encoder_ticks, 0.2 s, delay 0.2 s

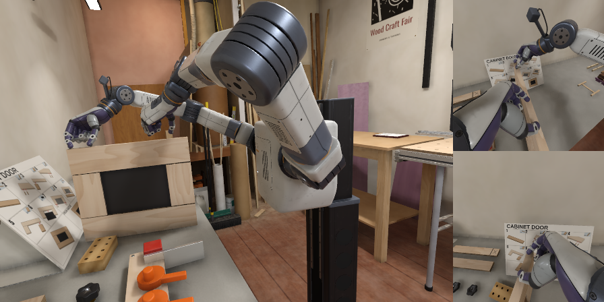R joints 119 27 -101 69 110 -50 56, 692 -37 317, 0 62 -79, 100 0 0, 24, tips 17 20 124, 16 73 125, 6 44 73, -10 41 65, -21 39 58. L joints 138 37 -99 116 97 -54 101, 453 -24 332, 0 -62 -79, -100 0 0, 31, tips 15 -14 124, 15 -79 126, 6 -43 74, -9 -40 66, -21 -39 59. Torso joints 600. Base. Camera 359 720 386, -15 -97 -18, -98 16 -8
3404,2359,898,2839,3304,1474,2687,24,17,20,124,16,73,125,6,44,73,-10,41,65,-21,39,58,3615,2471,925,3368,3153,1431,3200,31,15,-14,124,15,-79,126,6,-43,74,-9,-40,66,-21,-39,59,600,0,0,2048

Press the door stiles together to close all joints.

3401,2358,896,2838,3302,1475,2686,25,15,19,124,15,74,125,6,44,72,-10,41,65,-21,39,58,3649,2483,933,3458,3139,1427,3289,21,15,-19,124,15,-72,125,6,-43,74,-10,-40,66,-21,-39,60,600,0,0,2048
